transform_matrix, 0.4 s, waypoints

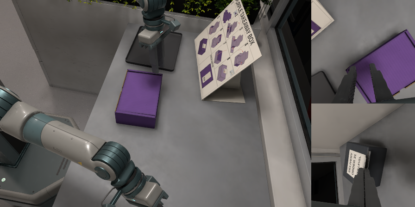R 801 -397 897, 71 -34 -62, -56 26 -79, 0. L 669 124 965, 16 -7 -98, -40 -91 0, 30. Base. Camera 721 -516 1565, -4 61 -79, 99 16 7
right matrix: -0.429 -0.558 0.710 0.801 -0.903 0.261 -0.340 -0.397 0.005 -0.787 -0.617 0.897; gripper: 0.000
left matrix: 0.901 -0.405 0.158 0.669 -0.399 -0.915 -0.070 0.124 0.173 0.000 -0.985 0.965; gripper: 0.030
base: 0.000 0.000 0.000

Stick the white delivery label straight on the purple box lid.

right matrix: -0.429 -0.560 0.709 0.756 -0.903 0.261 -0.340 -0.373 0.005 -0.787 -0.617 0.981
left matrix: 0.901 -0.404 0.157 0.669 -0.398 -0.915 -0.070 0.124 0.172 0.000 -0.985 0.965
